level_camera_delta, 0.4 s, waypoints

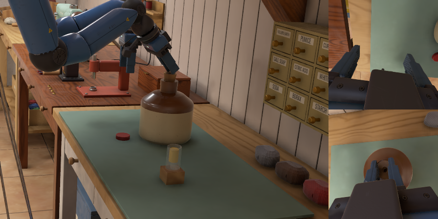R 51 345 1690, 57 77 29, 45 0 -89, 22. L -101 401 1917, 0 100 0, 29 0 -96, 94. Base. Camera 586, 2 28 96, 100 -8 0

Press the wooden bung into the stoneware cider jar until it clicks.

R500518500499500502500 L500500500 B500500500
